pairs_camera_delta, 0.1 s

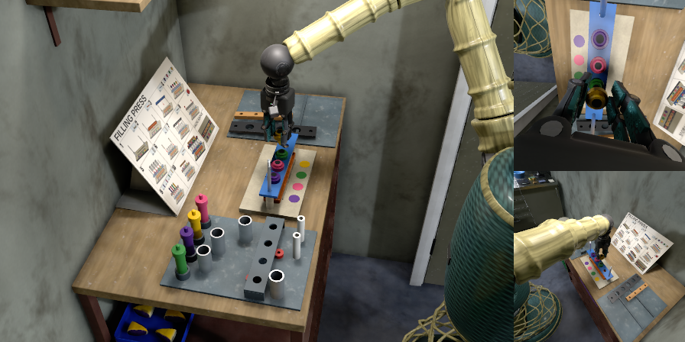R 59 -104 1570, 3 76 65, -90 -27 35, 36. Camera 1140, -3 -75 -66

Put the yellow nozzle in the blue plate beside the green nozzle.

position x=+13 y=-3 z=+42 rotation rx=+0.0 ry=-5.4 rz=-4.6 grip=-6
